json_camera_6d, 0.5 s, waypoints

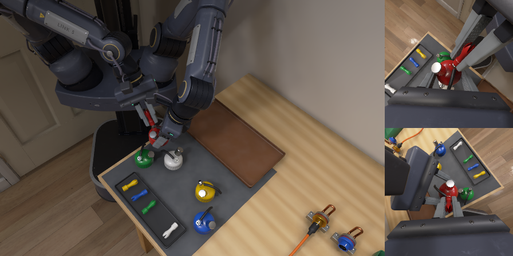R -121 -24 857, 32 80 50, -93 37 0, 15. L -95 21 878, -47 46 75, 19 -78 60, 59. Camera 855, 6 -60 -80
{"right": {"position": [-0.121, -0.024, 0.857], "rotation": [0.188, 0.463, -0.866, -0.928, 0.371, -0.003], "gripper": 0.015}, "left": {"position": [-0.095, 0.021, 0.878], "rotation": [-0.862, -0.426, -0.275, 0.192, -0.777, 0.600], "gripper": 0.059}}

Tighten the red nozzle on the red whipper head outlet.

{"right": {"position": [-0.121, -0.023, 0.856], "rotation": [-0.768, 0.525, -0.366, -0.556, -0.262, 0.789], "gripper": 0.012}, "left": {"position": [-0.095, 0.021, 0.878], "rotation": [-0.863, -0.423, -0.275, 0.191, -0.778, 0.599], "gripper": 0.049}}
